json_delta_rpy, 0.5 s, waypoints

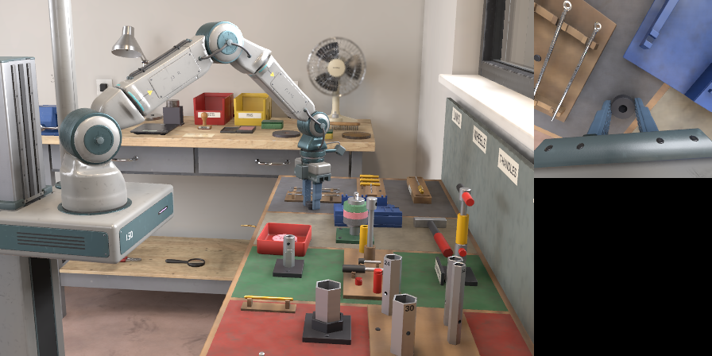R 500 410 18, -1 0 -100, 68 -73 0, 35. Base. Camera 755 -1314 522, -21 95 -24, 98 22 0

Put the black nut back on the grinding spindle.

{"arm": {"position": {"x": 6.2, "y": -9.2, "z": 61.6}, "rotation": {"roll": 0.0, "pitch": 0.0, "yaw": 18.3}, "grip": 0.00}, "base": {"forward": -0.2, "left": 0.0, "turn_left": 0.0}}
